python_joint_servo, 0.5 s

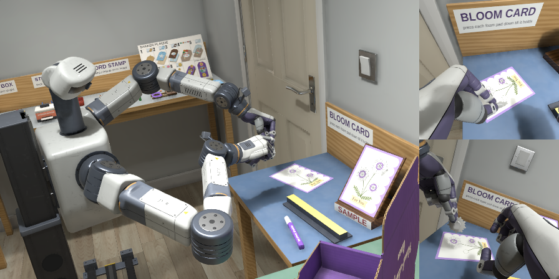R joints 62 63 -61 132 17 -64 89, 575 -197 133, 59 27 -76, 81 -19 56, 17, tips 17 25 106, 17 70 107, 6 43 74, -10 40 66, -21 39 60. L joints 114 9 -116 74 101 -37 80, 653 -117 129, -11 -54 -83, -99 2 11, 0, tips 15 -39 124, 17 -50 125, 6 -45 63, -10 -42 57, -22 -41 52. Torso joints 552. Base. Camera -103 -1329 757, 37 85 -38, 88 -45 -13
right.servo_j([1.089, 1.101, -1.072, 2.298, 0.296, -1.121, 1.558])
right.gripper.move(0.017)
right.move_thumb(0.017, 0.025, 0.106)
right.move_index(0.017, 0.070, 0.107)
right.move_middle(0.006, 0.043, 0.074)
right.move_ring(-0.010, 0.040, 0.066)
right.move_little(-0.021, 0.039, 0.060)
left.servo_j([1.981, 0.149, -2.022, 1.300, 1.756, -0.638, 1.389])
left.gripper.move(0.000)
left.move_thumb(0.015, -0.039, 0.124)
left.move_index(0.017, -0.050, 0.125)
left.move_middle(0.006, -0.045, 0.063)
left.move_ring(-0.010, -0.042, 0.057)
left.move_little(-0.022, -0.041, 0.052)
torso.move(0.552)
base.move(0.000, 0.000, 0.000)

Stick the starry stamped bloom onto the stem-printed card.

right.servo_j([1.218, 1.250, -1.093, 2.192, 0.799, -0.937, 1.097])
right.move_thumb(0.017, 0.025, 0.107)
right.move_index(0.017, 0.069, 0.107)
left.servo_j([1.952, 0.064, -2.059, 1.242, 1.573, -0.531, 1.236])
left.move_thumb(0.017, -0.048, 0.121)
left.move_index(0.018, -0.044, 0.123)
left.move_middle(0.006, -0.044, 0.064)
left.move_ring(-0.010, -0.043, 0.056)
left.move_little(-0.021, -0.041, 0.053)
